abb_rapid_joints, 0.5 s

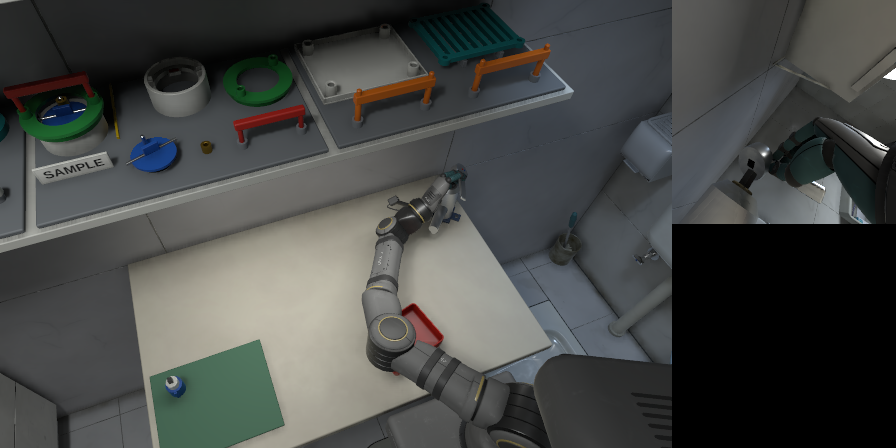R joints -42 94 -78 74 -38 56 129, 607 -182 165, 26 -93 -25, -1 -26 96, 3, tips 13 31 104, 17 49 106, 4 45 106. Torso joints 507. Base. Camera -10 374 1053, 54 -21 -81, -34 -94 1
MoveAbsJ [-42.5,94.4,-77.5,74.5,-37.6,56.4,129.5], vmax, fine, tool0;
g_MoveTo 2.8;
Set_thumb [13.2,31.5,103.7];
Set_index [17.1,48.5,105.6];
Set_middle [4.2,45.2,105.9];
Set_torso [506.6];
Set_base [0.0,0.0,0.0];

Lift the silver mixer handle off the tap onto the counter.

MoveAbsJ [-50.1,88.9,-77.3,81.2,-38.5,53.3,124.4], vmax, fine, tool0;
g_MoveTo 0.0;
Set_thumb [14.1,44.8,98.5];
Set_index [16.8,41.4,103.0];
Set_middle [4.2,40.1,103.1];
Set_base [0.0,-0.1,0.0];
